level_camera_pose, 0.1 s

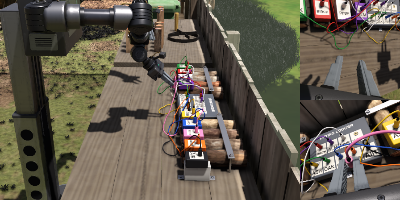R 99 656 1632, 73 69 1, -11 14 -98, 12. L 10 556 2054, 33 85 -42, -35 -31 -89, 27. Base. Camera 1701, 0 42 91, 100 0 0
R525664658573569501489514402012 L503639764533585458465469411027 B500500500

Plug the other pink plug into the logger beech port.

R530666654574567498495502400000
